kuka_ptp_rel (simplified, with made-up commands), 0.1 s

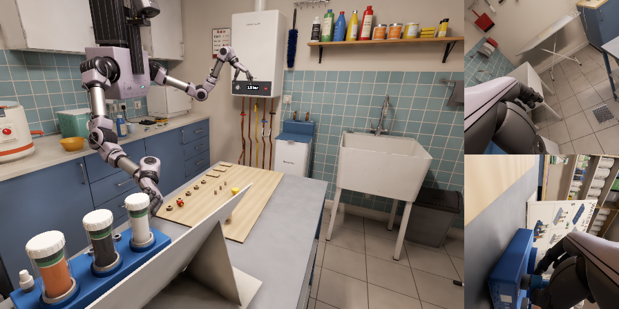R joints 17 26 53 -59 -45 36, 519 -667 68, -15 -87 -48, 94 -27 20, 7, tips 14 31 124, 22 61 125, 5 45 62, -12 43 55, -28 40 51. L joints 57 26 95 27 -115 2, 592 425 424, 0 0 -100, -100 0 0, 96, tips 15 12 123, 26 -105 124, 5 -106 125, -16 -106 122, -40 -102 103. Torso joints 795. Base. Camera 947 -1189 496, -24 91 -33, 97 25 1

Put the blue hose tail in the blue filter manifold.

R: PTP_REL {A1 0.12, A2 -0.07, A3 -0.45, A4 -0.37, A5 0.17, A6 0.41}
R: GRIP(0.0)
